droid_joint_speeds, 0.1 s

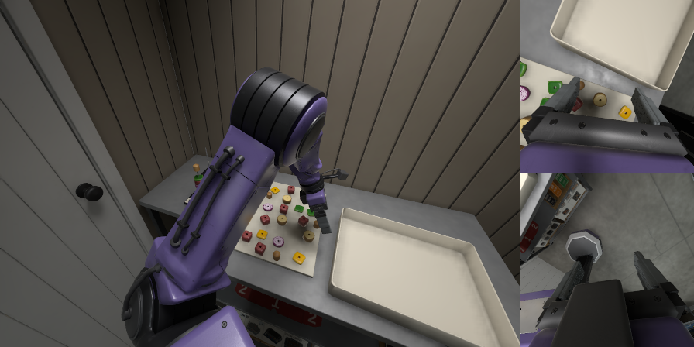R joints 170 75 46 105 43 164 135, 374 -403 356, 0 0 -100, 0 -100 0, 94. L joints 147 -2 -23 107 70 -58 95, 519 306 127, 24 -35 -91, -71 -70 8, 94. Torso joints 748. Base. Head 55 36. Camera 101 72 620, 46 66 -59, 82 -58 0

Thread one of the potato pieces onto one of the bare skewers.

[-0.03, 0.02, 0.02, 0.01, 0.00, -0.02, 0.02, 0.00, -0.05, 0.02, -0.53, 0.36, 0.41, 0.42, 0.04, 0.00, 0.007, 0.000, 0.000, 0.00, 0.00, 0.00]
